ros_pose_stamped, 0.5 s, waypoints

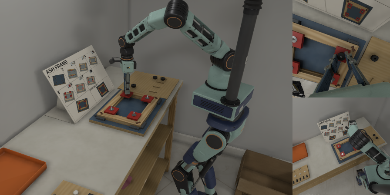R 485 212 70, 0 0 -100, 77 -63 0, 29. Base. Camera -371 1191 772, 51 -70 -50, -80 -61 4
pose: {position: {x: 0.4849, y: 0.2118, z: 0.0701}, orientation: {x: -0.903, y: -0.429, z: -0.003, w: 0.001}}
gripper: {position: 0.0288}
base: {forward: 0.0000, left: 0.0000, turn_left: 0.000}

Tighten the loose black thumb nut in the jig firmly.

pose: {position: {x: 0.4840, y: 0.2116, z: 0.0701}, orientation: {x: -0.911, y: -0.412, z: -0.002, w: 0.001}}
gripper: {position: 0.0399}
base: {forward: -0.0001, left: 0.0001, turn_left: 0.000}
